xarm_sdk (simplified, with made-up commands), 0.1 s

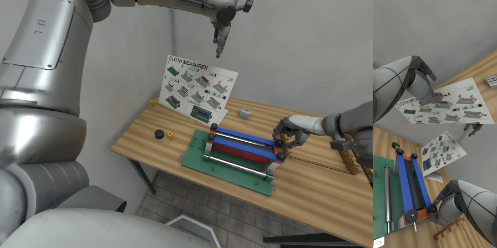R 516 -206 143, 0 -1 -100, 69 72 -1, 12, tips 16 32 134, 17 72 137, 7 49 68, -11 47 60. L 764 107 342, 0 0 -100, -100 -1 0, 24, tips 14 -23 134, 16 -79 136, 7 -47 80, -11 -43 71. Base. Camera 130 27 543, 64 24 -73, 35 -94 0
right.set_servo_cartesian([515.8, -206.3, 143.1, -179.7, 0.2, 136.1])
right.set_gripper_position(100)
right.move_thumb(15.5, 31.9, 133.8)
right.move_index(16.6, 71.8, 136.6)
right.move_middle(7.3, 48.7, 67.5)
right.move_ring(-10.9, 46.8, 60.4)
left.set_servo_cartesian([764.3, 106.6, 341.8, -180.0, -0.1, -89.6])
left.set_gripper_position(197)
left.move_thumb(14.0, -22.6, 134.1)
left.move_index(16.2, -78.8, 135.7)
left.move_middle(7.1, -46.7, 79.7)
left.move_ring(-10.6, -43.4, 71.5)
base.move(0.0, 0.0, 0.0)

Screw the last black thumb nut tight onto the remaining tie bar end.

right.set_servo_cartesian([515.7, -207.0, 143.6, -179.6, 0.2, 136.1])
right.set_gripper_position(94)
right.move_thumb(15.8, 32.2, 133.6)
right.move_index(16.6, 70.7, 135.6)
right.move_middle(7.3, 48.3, 67.9)
right.move_ring(-10.8, 46.1, 60.8)
left.set_servo_cartesian([764.4, 106.4, 341.6, -180.0, -0.2, -89.6])
left.set_gripper_position(195)
left.move_thumb(13.8, -22.5, 134.1)
left.move_index(16.1, -79.0, 134.9)
left.move_middle(7.1, -47.0, 79.5)
left.move_ring(-10.6, -43.0, 71.3)
